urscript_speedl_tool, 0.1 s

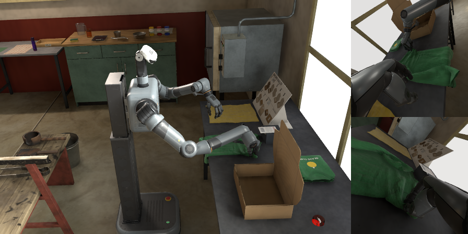R 420 1181 1647, 7 99 13, 47 -14 87, 0, tips 16 33 124, 24 48 124, 6 50 125, -13 47 121. L 214 1066 1938, 0 100 0, -71 0 70, 37, tips 17 -20 124, 26 -73 125, 6 -73 124, -15 -73 121. Base. Camera 1210, -2 48 87, 100 4 0

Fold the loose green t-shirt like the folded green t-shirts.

speedl(in_tool([0.016, 0.055, -0.055, 0.23, -0.13, -0.19]), a=5) # right
rq_move(255) # right
set_thumb([0.000, 0.000, 0.000]) # right
set_index([0.000, 0.000, 0.000]) # right
set_middle([0.000, 0.000, 0.000]) # right
set_ring([0.000, 0.000, 0.000]) # right
speedl(in_tool([0.000, 0.000, 0.000, 0.00, 0.00, 0.00]), a=5) # left
rq_move(156) # left
set_thumb([0.000, 0.000, 0.000]) # left
set_index([0.000, 0.000, 0.000]) # left
set_middle([0.000, 0.000, 0.000]) # left
set_ring([0.000, 0.000, 0.000]) # left
set_base([0.000, 0.000, 0.00])
